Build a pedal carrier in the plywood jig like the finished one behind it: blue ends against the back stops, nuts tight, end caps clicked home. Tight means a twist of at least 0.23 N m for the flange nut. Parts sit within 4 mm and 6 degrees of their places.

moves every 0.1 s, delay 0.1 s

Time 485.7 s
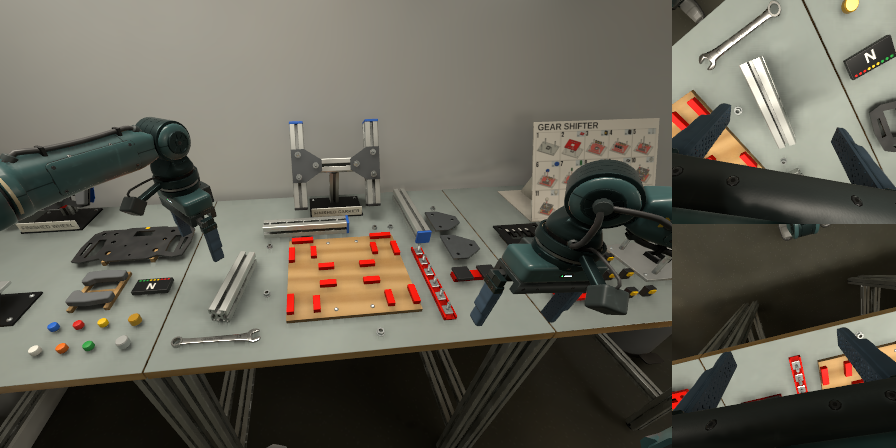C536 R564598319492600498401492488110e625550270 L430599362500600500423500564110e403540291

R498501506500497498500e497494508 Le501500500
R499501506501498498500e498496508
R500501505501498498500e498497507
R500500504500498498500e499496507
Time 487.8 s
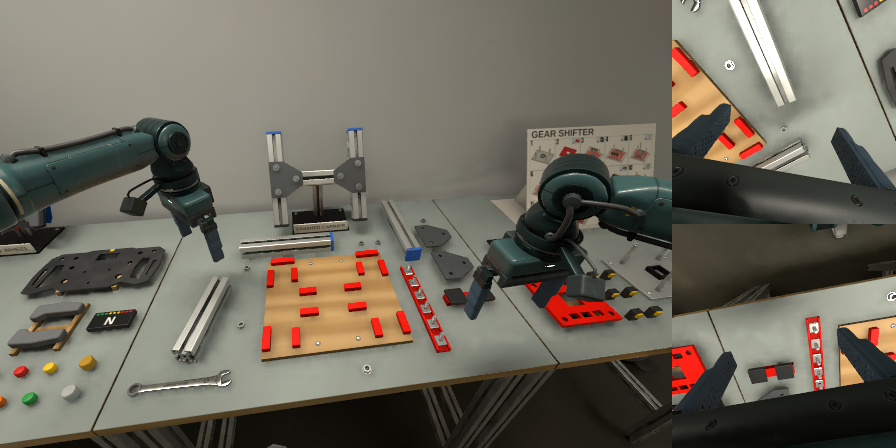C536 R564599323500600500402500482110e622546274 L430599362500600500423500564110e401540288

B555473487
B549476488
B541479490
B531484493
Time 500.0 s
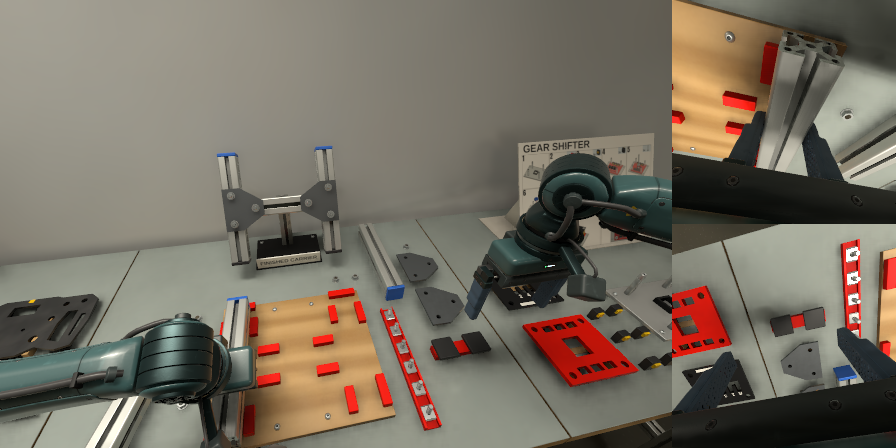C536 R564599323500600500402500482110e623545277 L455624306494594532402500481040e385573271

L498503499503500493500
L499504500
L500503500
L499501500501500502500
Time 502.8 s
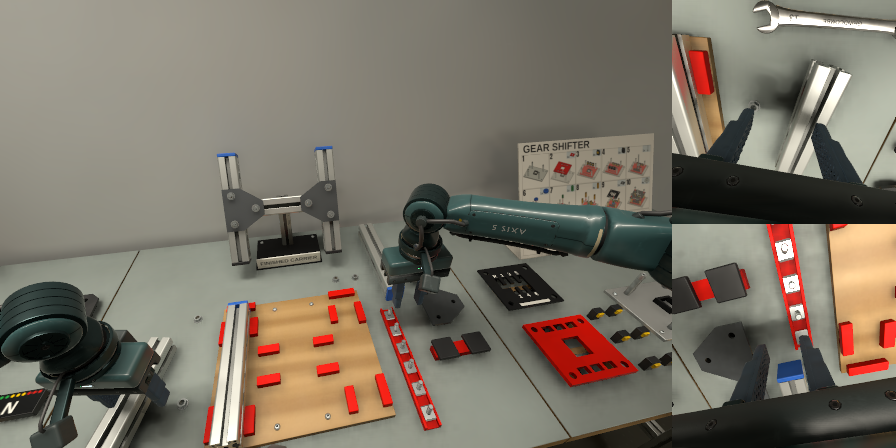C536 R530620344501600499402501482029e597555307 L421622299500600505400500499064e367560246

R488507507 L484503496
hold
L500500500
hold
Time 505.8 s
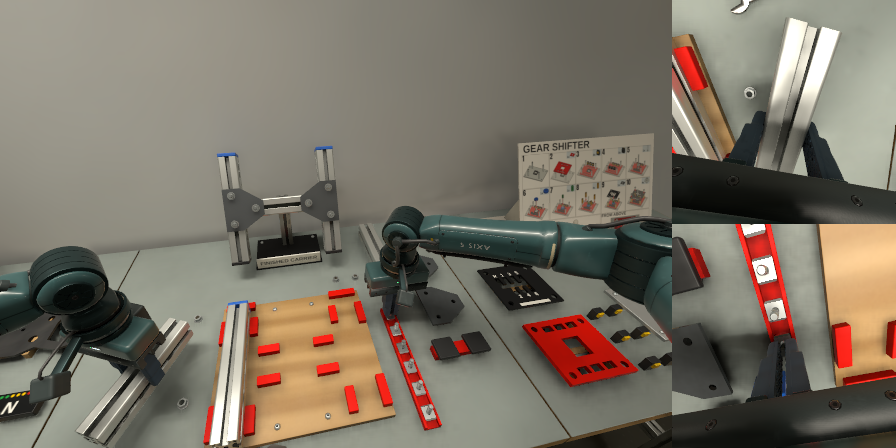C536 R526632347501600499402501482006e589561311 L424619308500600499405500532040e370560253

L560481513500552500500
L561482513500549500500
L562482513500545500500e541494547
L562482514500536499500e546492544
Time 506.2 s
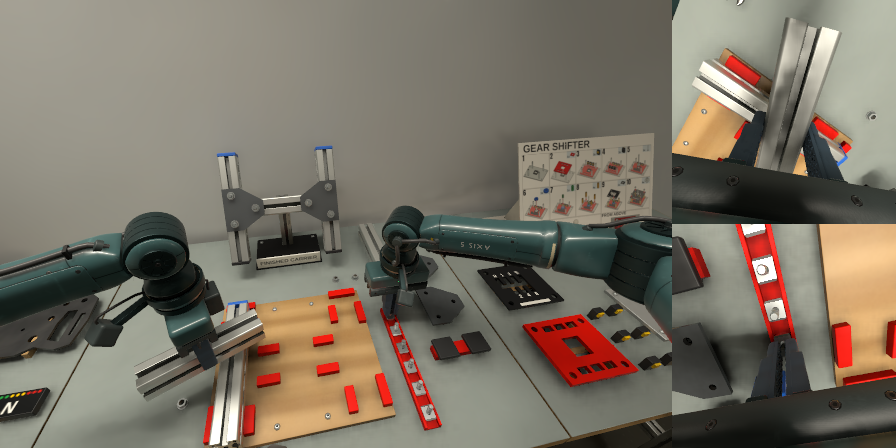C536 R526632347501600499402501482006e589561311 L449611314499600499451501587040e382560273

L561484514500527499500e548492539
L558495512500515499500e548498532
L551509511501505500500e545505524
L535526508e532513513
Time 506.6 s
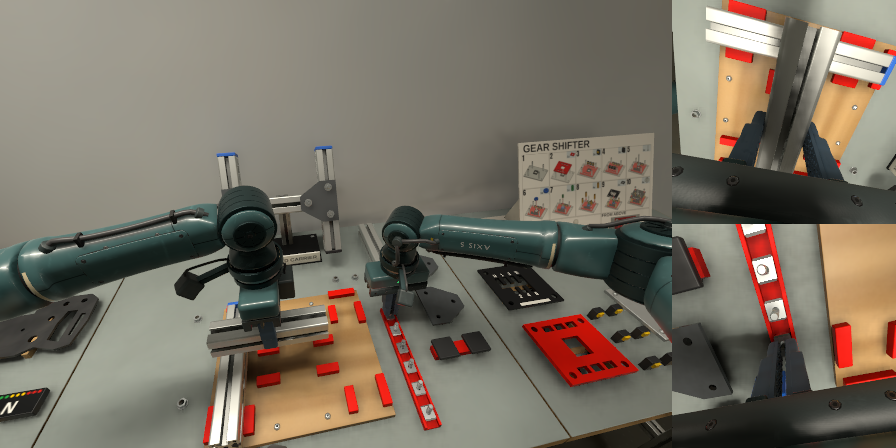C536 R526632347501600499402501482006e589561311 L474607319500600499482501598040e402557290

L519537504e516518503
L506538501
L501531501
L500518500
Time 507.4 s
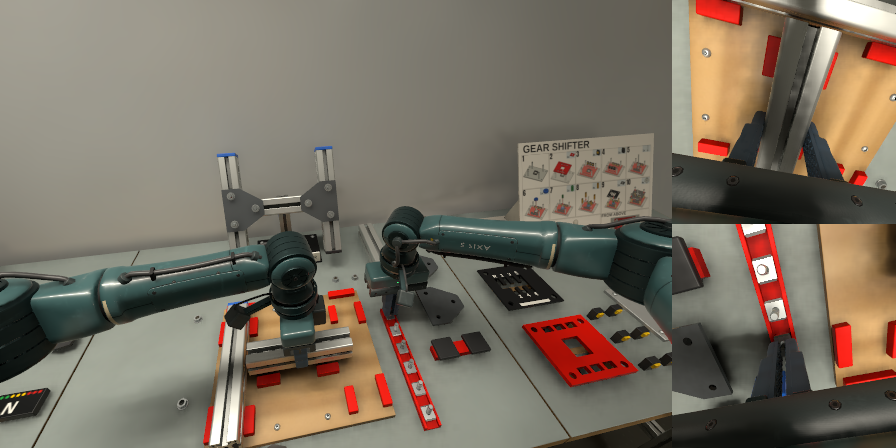C536 R526632347501600499402501482006e589561311 L482625321500600499482501598040e412566293

L495503500491500498500
L496505501
L498505500
L500503501501500500500
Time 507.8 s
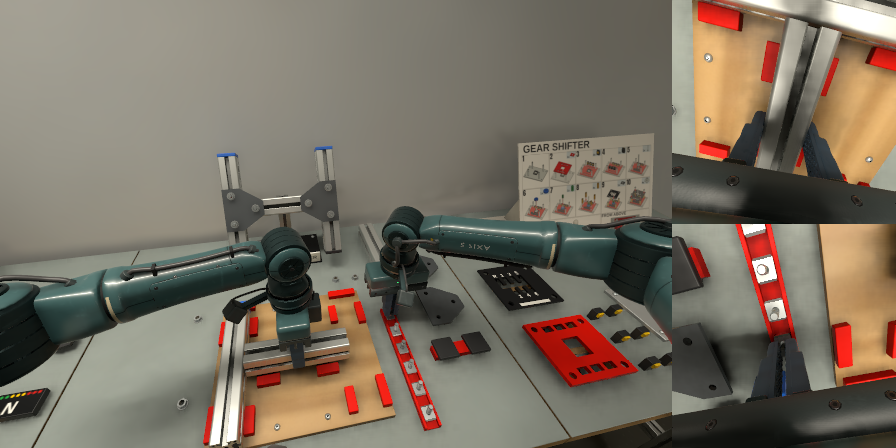C536 R526632347501600499402501482006e589561311 L481626321502600491482509598040e412567292

L500501502503500501500
L500502502505500501500
L500503500507500501500
L499504500505500501500
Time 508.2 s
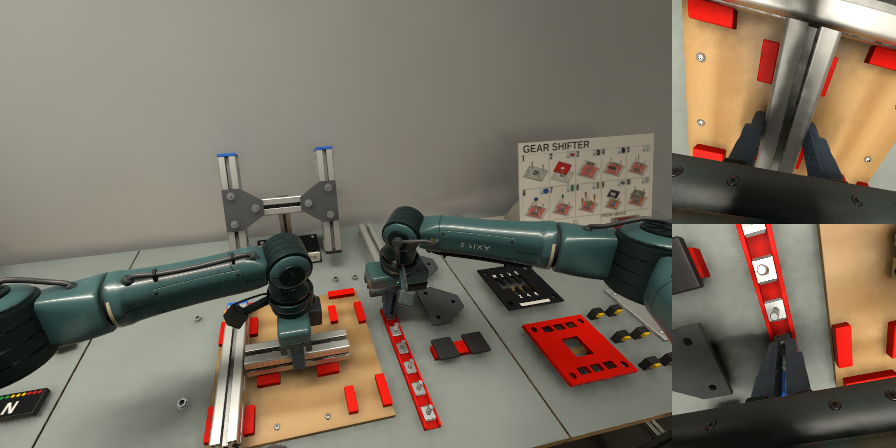C536 R526632347501600499402501482006e589561311 L481628321500600496482504598040e412568292

L498504499
L497504499
L497502499
hold
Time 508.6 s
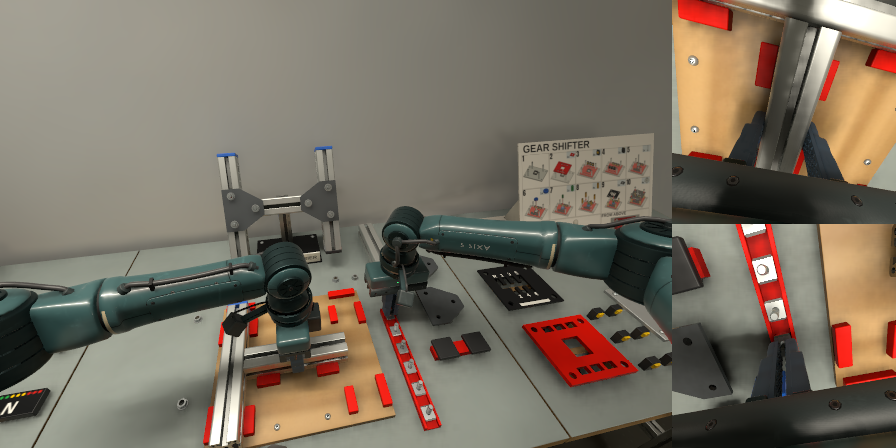C536 R526632347501600499402501482006e589561311 L480630321500600500482500598040e411569291

hold
hold
L499501500500500500518
hold
hold
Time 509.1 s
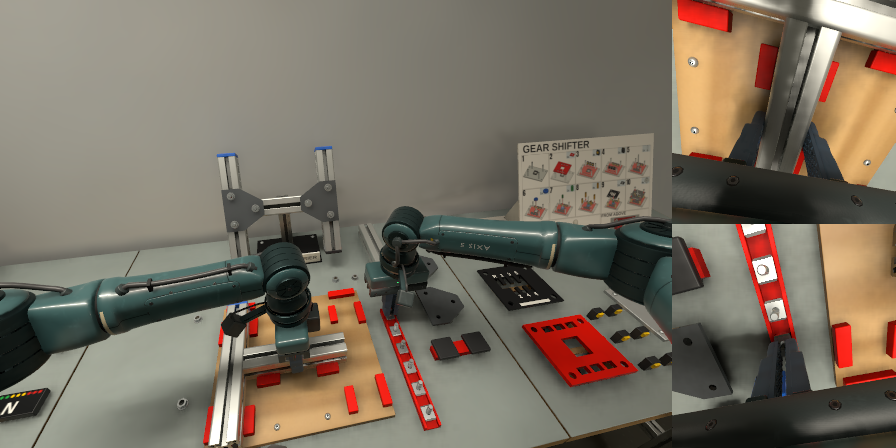C536 R526632347501600499402501482006e589561311 L479630321500600500482500598044e410569291

hold
hold
hold
R500496500 L500493499
R500488500 L500481499
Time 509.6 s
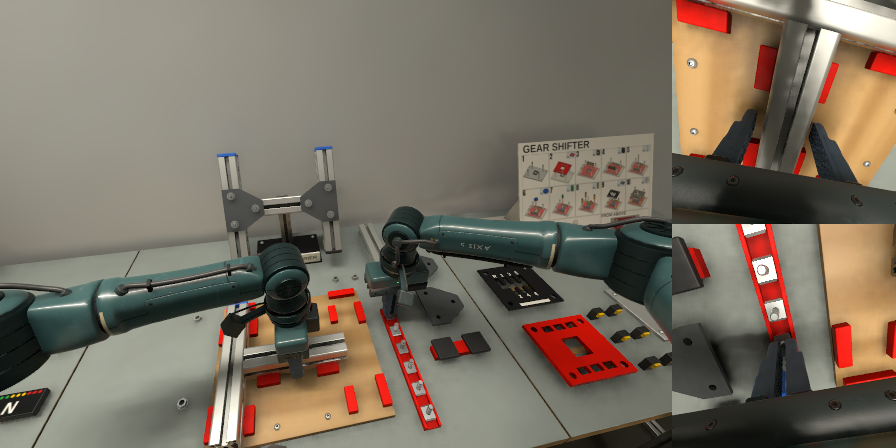C536 R526632347501600499402501482006e589561311 L479630321500600500482500598058e410569291

R497485497500507500500 L490475496
R491490491500519500500 L472480490
R485495484500533500500 L454485484e458488480
R479496479500544500500e493501504 L444487480e449487470
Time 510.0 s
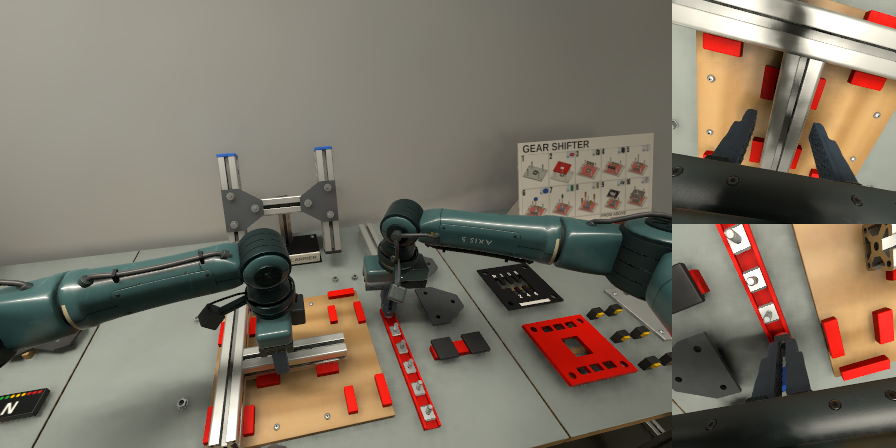C536 R524627344501600499400501500006e589560311 L472621318500600500482500598058e404565289

R477495477500550500500 L441486478e448487463
R476494476500553500500 L439485477e450486457
R477495476500554501500 L439485477
R477495477500553501500 L440485477
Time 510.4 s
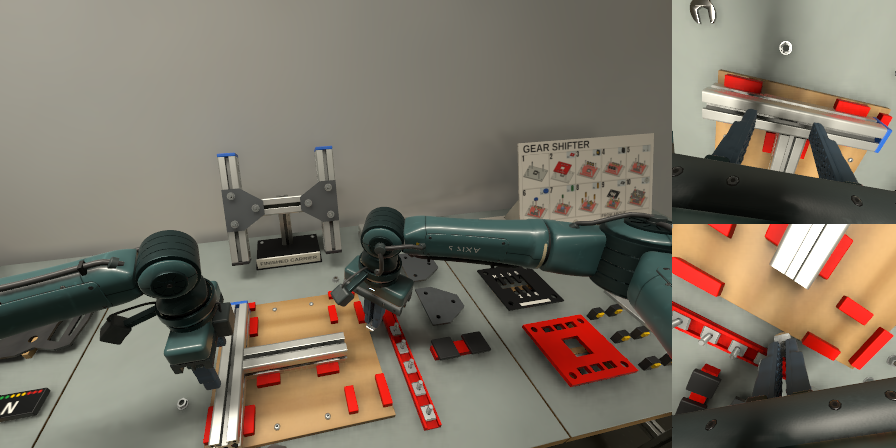C536 R514625335501600500424501566006e585561313 L447615309500600500482500598058e383559275

R480495480499547500500 L440485477
R484496483499538500500 L439485477
R490498489500525500500 L440485478
R495499495 L441485478
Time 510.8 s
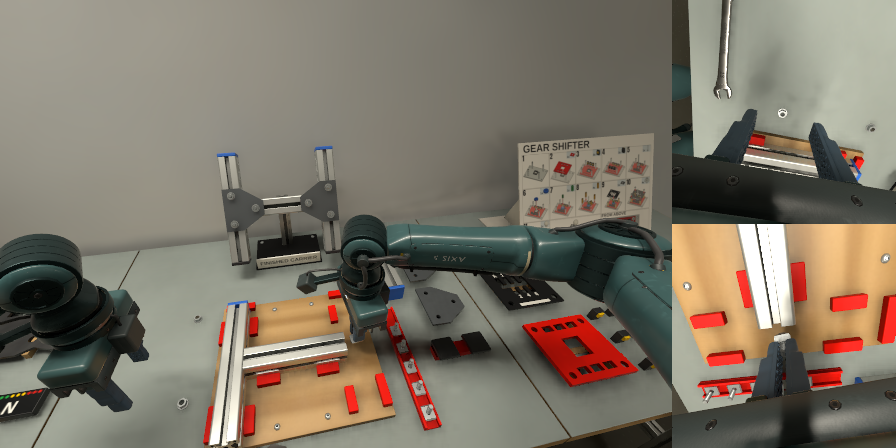C536 R506623327500600499476501597006e580564315 L422609300500600500482500598058e368554251

R499499500500503500500 L448487480
R500500501 L459490484
L473494490
L487497496
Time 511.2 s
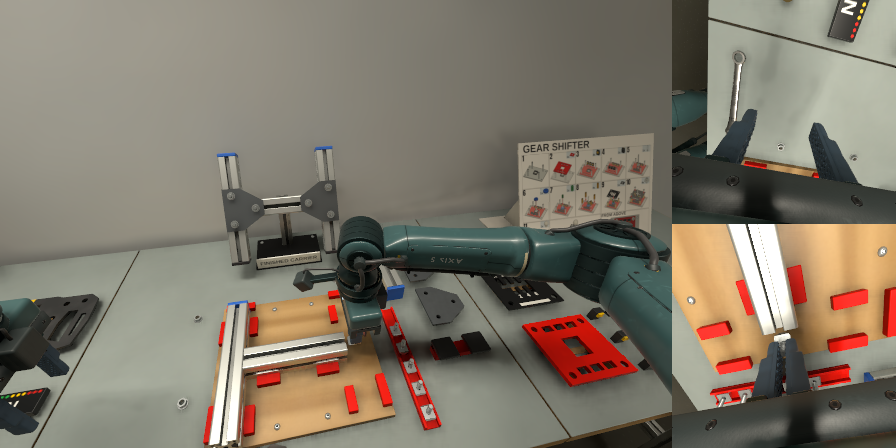C536 R506623326501600499482501598006e579564315 L402604292500600500482500598058e362549229

hold
hold
hold
R498500499
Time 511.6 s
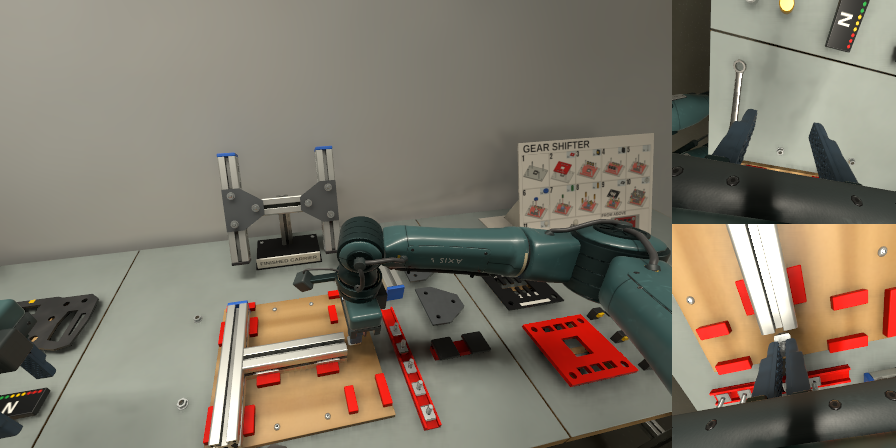C536 R506623326501600499482501598006e579564315 L400603292500600500482500598058e362548226

R496500499
R494500499
R494500499
R496499499
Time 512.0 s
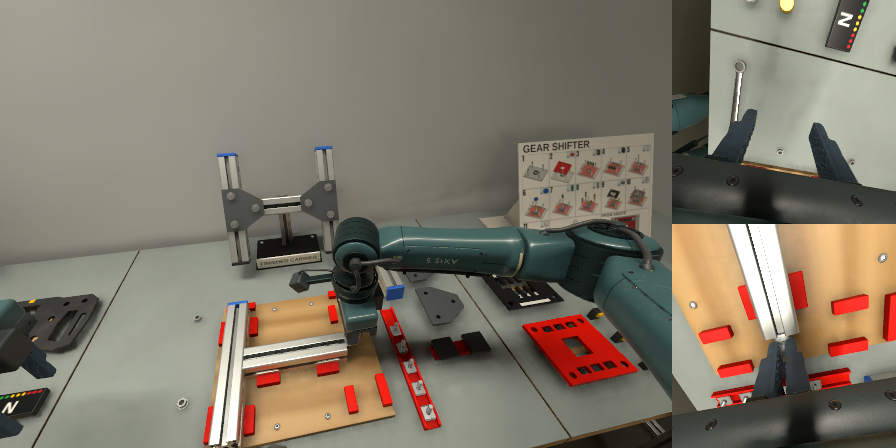C536 R504623326501600499482501598006e578565315 L400604292500600500482500598058e362548226

hold
hold
R490500499
R480500497
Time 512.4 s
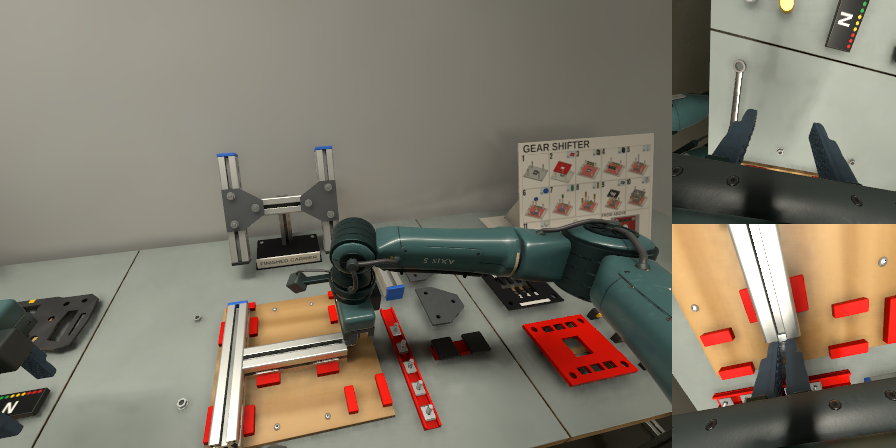C536 R503623326501600500482501598006e577565316 L400603292500600500482500598058e362548226

R471500494
R466500493
R462500493
R460500493
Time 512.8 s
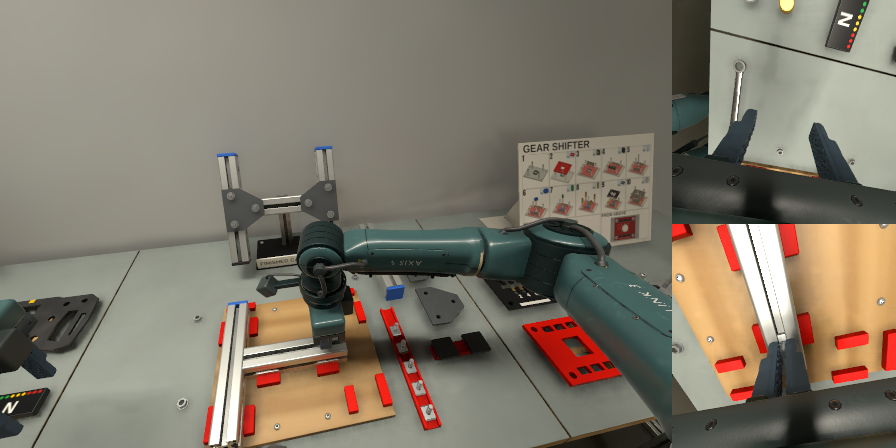C536 R490623324501600499482501598006e567566318 L400603292500600500482500598058e362548226

R459500492
R460500492
R463500493
R468499494
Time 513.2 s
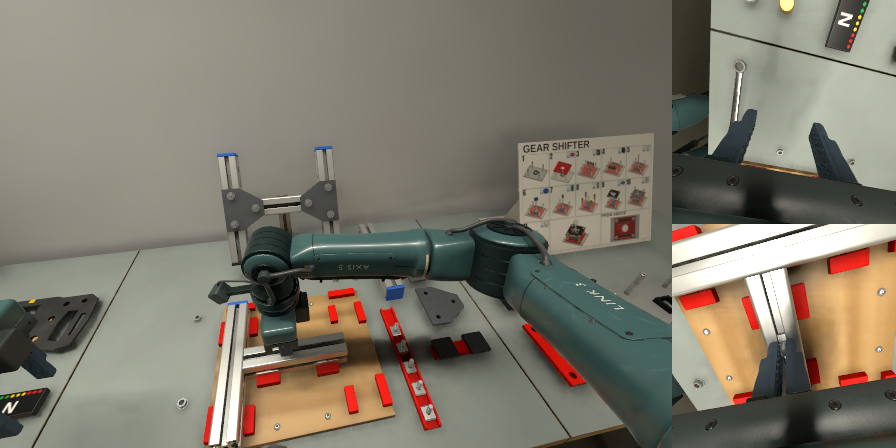C536 R474623320501600500482501598006e550567319 L400604292500600500482500598058e362548226

R477499495
R486500497
R494500499
hold
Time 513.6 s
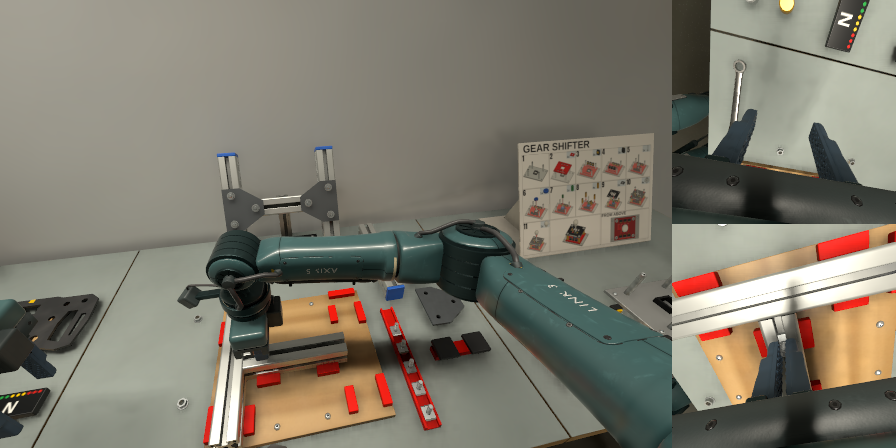C536 R465623319501600500482500598006e540567318 L400604292500600500482500598058e362548226

hold
R500500500500500500516
hold
hold
hold
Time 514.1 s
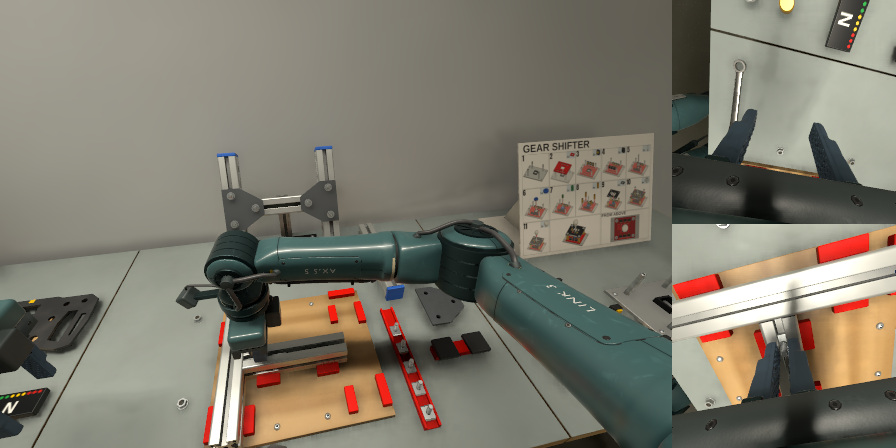C536 R465623319501600500482500598015e539567318 L400604292500600500482500598058e362548226

R501499500
R501492500
R503485501500498500504
R515488505500489500500
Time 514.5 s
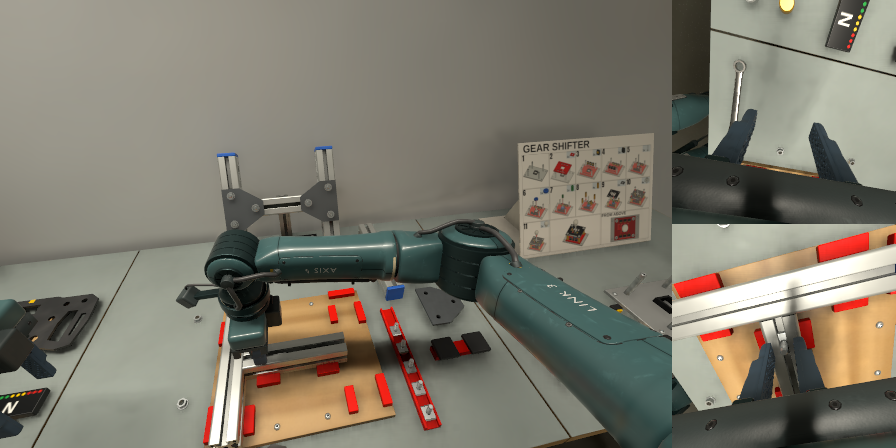C536 R465622319501600500482500598022e540566318 L400604292500600500482500598058e362548226

R530496509500478500500
R547500514500467500500 L501500500
R557501517500460500500
R561501519500456500500
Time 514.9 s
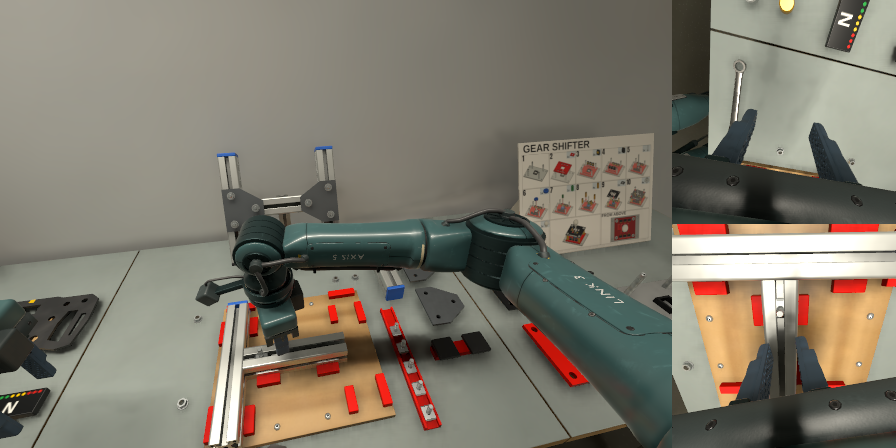C536 R476619322500600500455500589026e551563320 L400604292500600500482500598058e362548226

R561500518500455500500
R562500518500455499500
R563501518500455499500
R560501518500455499500
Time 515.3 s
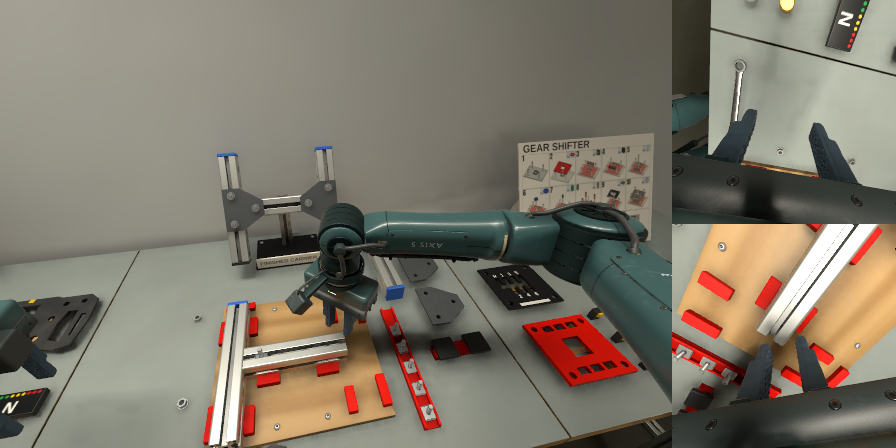C536 R502619330500600500410500545026e576559317 L400604292500600500482500598058e362548226

R556502517500458500500
R542507512500469500500
R526512507500481499500
R511510504500491499500
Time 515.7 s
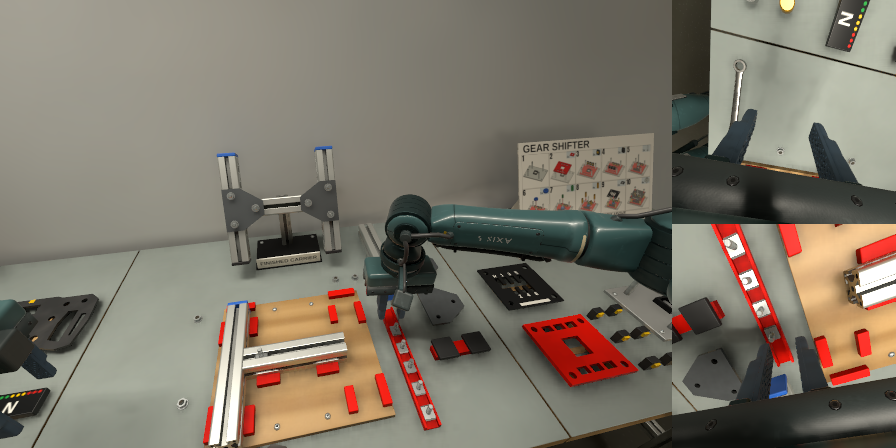C536 R525621336500600500401500490026e594556309 L400604292500600500482500598058e362548226

hold
hold
hold
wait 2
R499500499
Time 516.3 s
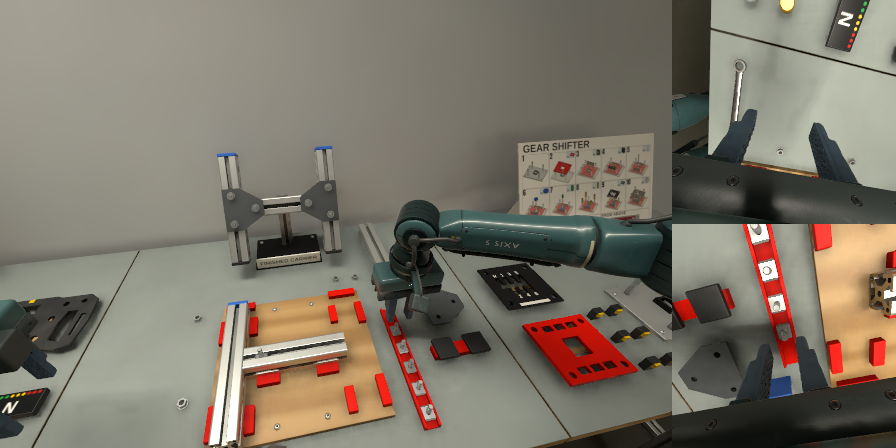C536 R528623337500600500402500482026e595557308 L400604292500600500482500598058e362548226

hold
hold
hold
R500509500500499500500
R500518500
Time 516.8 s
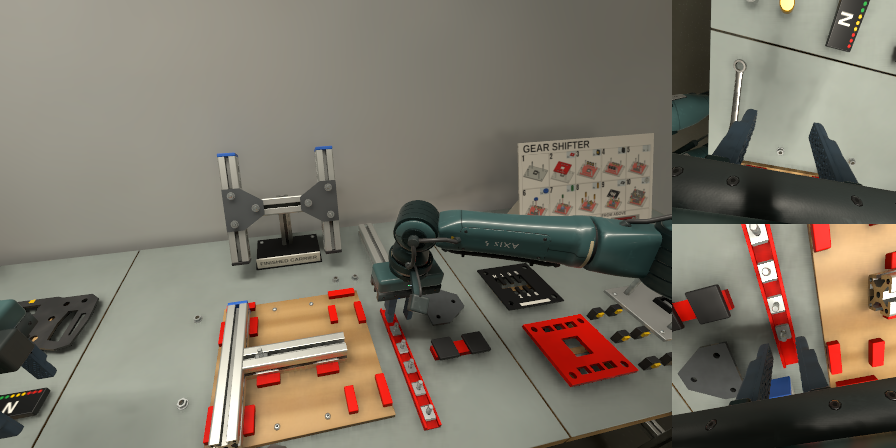C536 R527623337501600500402500482026e595557308 L400604292500600500482500598058e362548226

R500521500
R500518501
R500512500
hold
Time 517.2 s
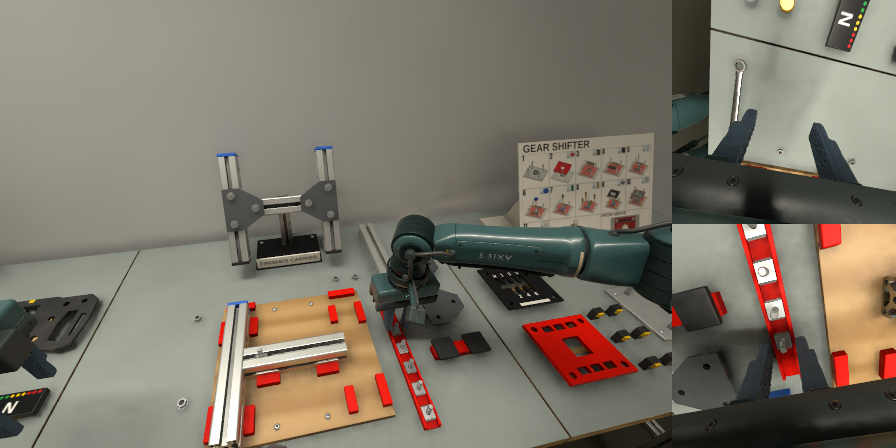C536 R527631337501600499402500481026e594560308 L400604292500600500482500598058e362548226

R500501500
R500500500500500500474
hold
hold
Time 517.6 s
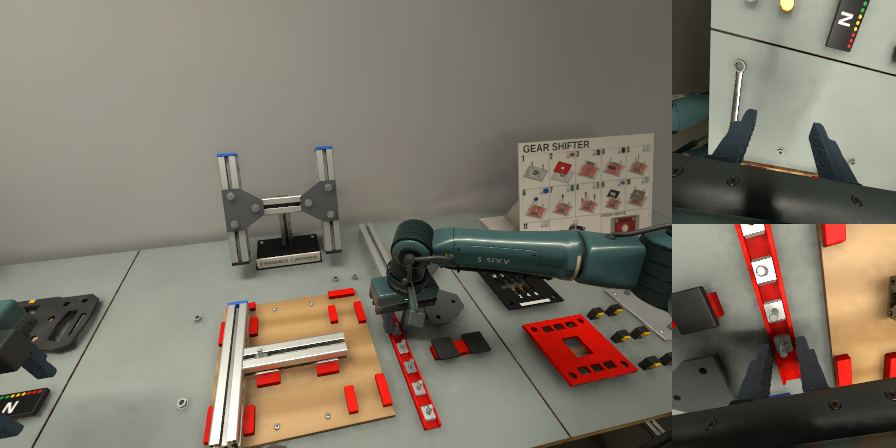C536 R527632337501600500402500481022e594561308 L400604292500600500482500598058e362548226

hold
hold
hold
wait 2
R500492500
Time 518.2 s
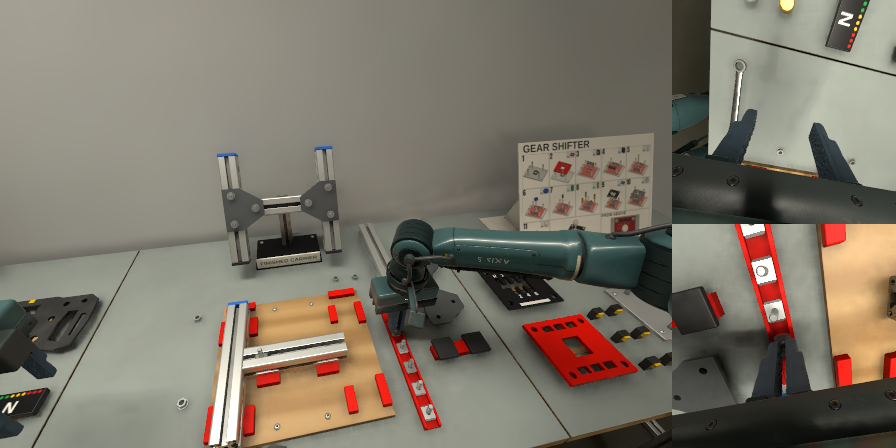C536 R527632337501600500402500481006e594561308 L400604292500600500482500598058e362548226

R499486500500502500500
R494487497500513500500
R488493494500526500500
R480495490500539500500
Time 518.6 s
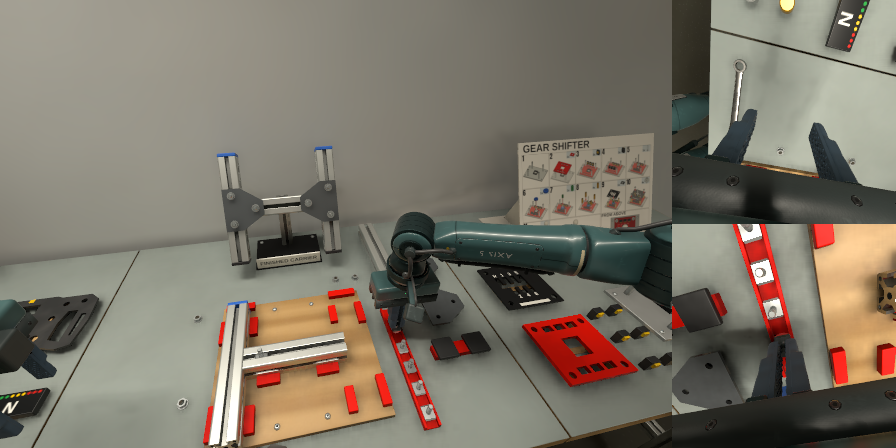C536 R527628337501600500401500488006e594559308 L400604292500600500482500598058e362548227

R476495488500548500500
R474495487500553500500e482505509
R474495488500553500500e482504509
R475494487500553500500
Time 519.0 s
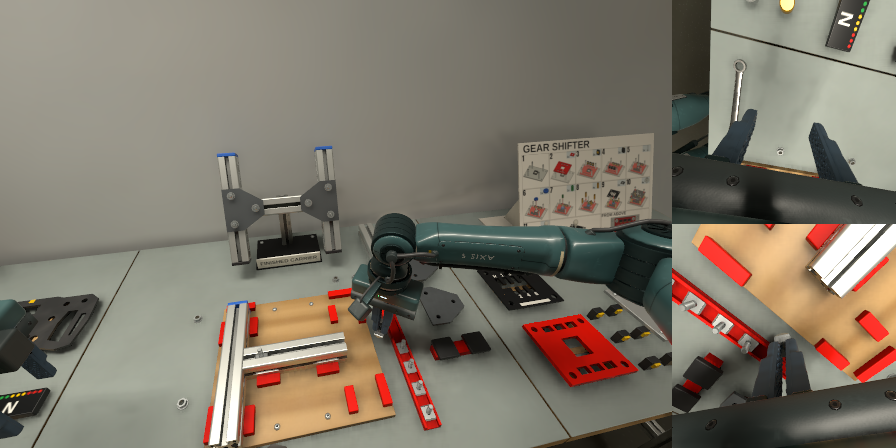C536 R517626332501600500413501550006e588562311 L400604292500600500482500598058e362548226

R476495488500551501500
R480496490500542501500
R485497493500531500500
R492498496500518500500
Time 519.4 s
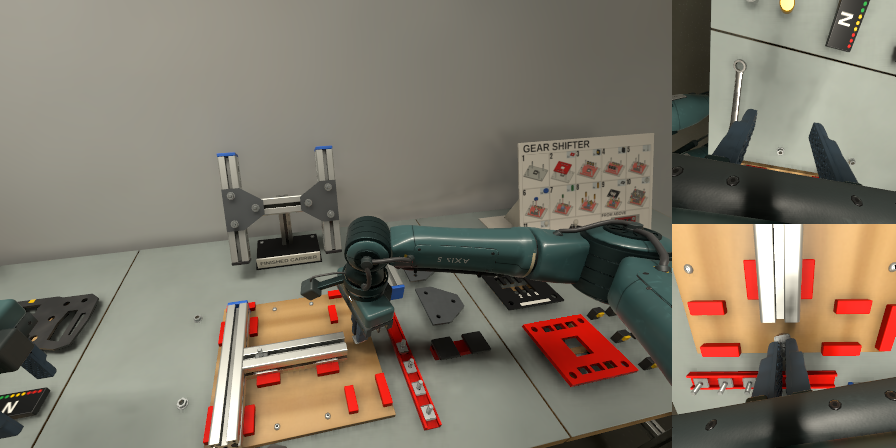C536 R507624327500600500466500594006e581564314 L400603292500600500482500598058e362548226

hold
hold
hold
hold
